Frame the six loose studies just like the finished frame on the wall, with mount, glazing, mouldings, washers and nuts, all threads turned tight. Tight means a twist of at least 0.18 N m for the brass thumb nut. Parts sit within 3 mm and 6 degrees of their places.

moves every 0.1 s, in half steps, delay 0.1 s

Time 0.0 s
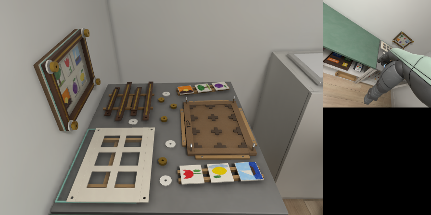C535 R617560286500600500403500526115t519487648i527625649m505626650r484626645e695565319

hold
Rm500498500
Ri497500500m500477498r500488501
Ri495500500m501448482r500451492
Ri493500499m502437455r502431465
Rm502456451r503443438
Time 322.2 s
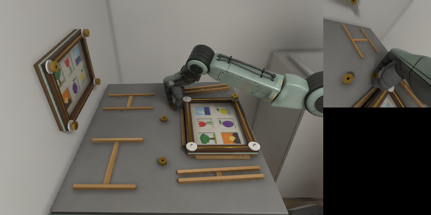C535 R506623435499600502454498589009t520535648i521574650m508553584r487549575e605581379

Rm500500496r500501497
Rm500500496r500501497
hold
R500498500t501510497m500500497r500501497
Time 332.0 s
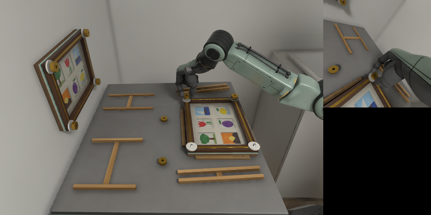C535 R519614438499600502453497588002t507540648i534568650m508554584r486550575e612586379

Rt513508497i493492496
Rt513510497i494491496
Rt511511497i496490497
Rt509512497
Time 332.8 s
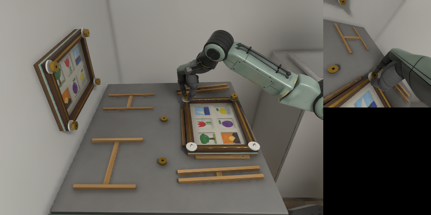C535 R520614438499600502453497588013t521533648i521576650m508554584r486550575e612586379

Rt486503500i513497500
Rt484508500i516493500
Rt489509499i511491499
Rt497509499i503491499
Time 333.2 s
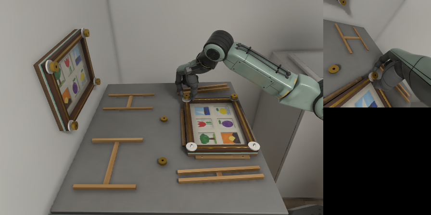C535 R519614438499600502453498588011t508534649i534574650m508554584r486550575e612586379

Rt505510499i496490498
Rt509511499i493489497
Rt509506500i494492498
Ri495493497
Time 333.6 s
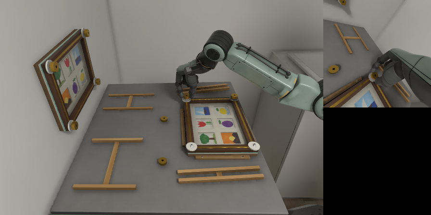C535 R519614438499600502453497588000t506543648i537566650m508554584r486550575e612586379

Rt510505499i495493497
Rt511505498i494493496
Rt512505497i493493496
Rt512507497i492492496
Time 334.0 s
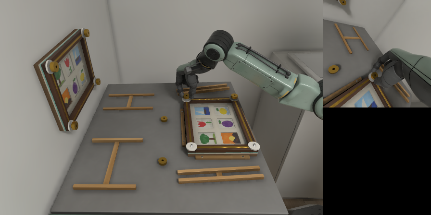C535 R519614438499600502453497588002t509540648i533569650m508554584r486550575e612586379

Rt512508497i493491496
Rt510510497i494490496
Rt509511497
Rt504499500i498501500
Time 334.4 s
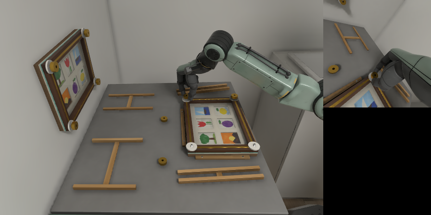C535 R520614438499600502453498588009t518535648i523573650m508554584r486550575e612586379

Rt502497500i499504500
Rt501496500i499505500
Rt496497500i504503500
Rt489501500i511500500
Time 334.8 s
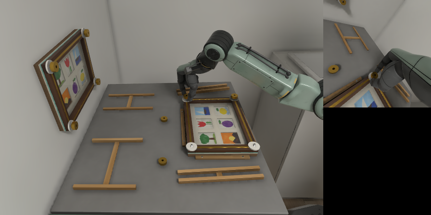C535 R520614438499600502453498588014t522532648i521576650m508554584r486550575e612586379

Rt483506500i515495500
Rt485509500i513492500
Rt493509500i506491500
Rt503510499i499490498
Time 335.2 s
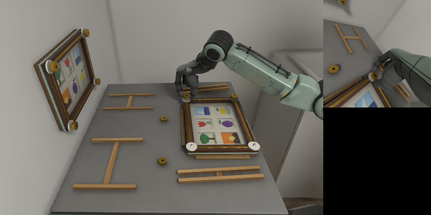C535 R519614438499600502453498588011t507534649i535574650m508554584r486550575e612586379

Rt509511499i494489497
Rt510507499i493491497
hold
Rt510505499i495492497
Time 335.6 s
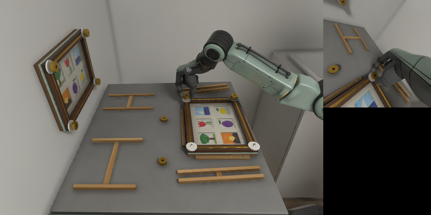C535 R519614438499600502454498589000t506542648i536567650m508554584r486550575e612586379

Rt511505499i494492497
Rt512506498i493493496
Rt513507498i493492496
Rt513508497i493491496
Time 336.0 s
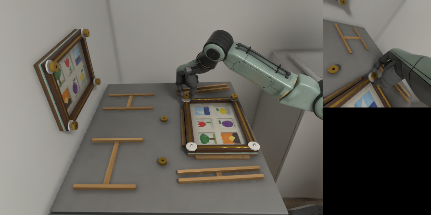C535 R519614438499600502453497588004t509539648i531570650m508554584r486550575e612586379

Rt512509497i494490496
Rt510511497
Rt505500500i498500500
Rt503497500i499503500
